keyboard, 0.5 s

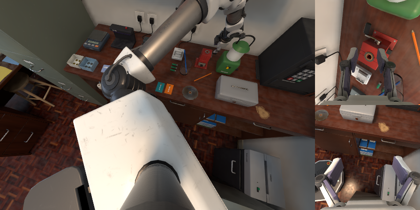R 553 386 -130, 11 63 77, 99 -7 -9, 96. L 401 529 628, 15 88 44, -1 45 -89, 40. Camera 707, 0 93 36, 100 0 0

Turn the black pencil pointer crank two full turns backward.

R> w1 L> d29 f21 w9 i3 e9 j5
